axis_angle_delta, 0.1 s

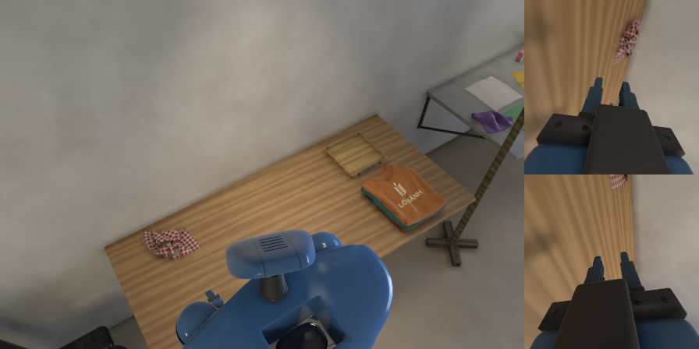R 392 -118 966, 87 0 -50, 50 0 87, 31. L 392 96 965, 87 0 -50, 50 0 87, 31. Base. Camera -441 287 2741, 56 -32 -77, -53 -85 -3

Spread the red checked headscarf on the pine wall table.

right position: 0.0 -0.1 0.0; rotation: 0.93 -0.31 0.21 0.1
left position: 0.0 -0.1 0.1; rotation: 0.91 -0.34 0.23 0.1
base: 0.4 2.3 -0.1
